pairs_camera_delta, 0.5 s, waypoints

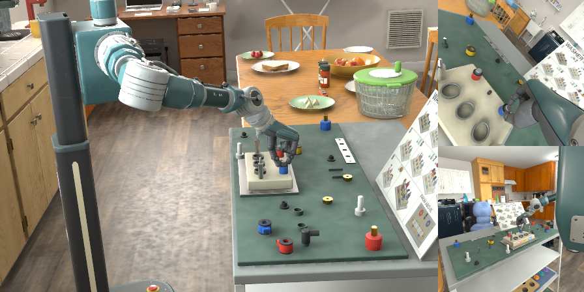R 177 41 1682, 8 92 38, 94 -20 28, 7, tips 15 33 125, 16 63 125, 7 45 63, -10 42 56, -22 42 50. Base. Camera 1548, -5 -93 -36

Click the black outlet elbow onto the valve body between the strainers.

position x=+0 y=-6 z=-23 rotation rx=+0.4 ry=+5.6 rz=+2.3 grip=+13 thumb thumb_x=+0 thumb_y=-10 thumb_z=+0 index index_x=+0 index_y=+8 index_z=+0 middle middle_x=+0 middle_y=+0 middle_z=+8 ring ring_x=+0 ring_y=-2 ring_z=+6 little little_x=+1 little_y=-3 little_z=+6 | base forward=+0 left=+0 turn_left=+0.0
